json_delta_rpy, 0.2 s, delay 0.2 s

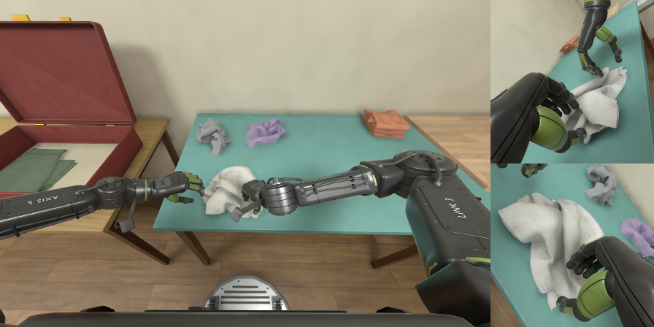R 378 -19 847, 0 -1 -100, 90 44 0, 43, tips 14 17 124, 22 76 126, 4 75 125, -12 75 122, -28 77 110. L 388 170 883, 19 -42 -89, -38 80 -46, 29, tips 15 -25 125, 21 -69 125, 4 -69 125, -13 -70 122, -28 -71 109. Base. Head 0 48. Camera 101 2 1368, 67 0 -74, 0 -100 0

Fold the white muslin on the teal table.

{"right": {"position": {"x": -2.0, "y": 3.5, "z": -3.2}, "rotation": {"roll": -0.2, "pitch": 0.1, "yaw": 7.2}}}
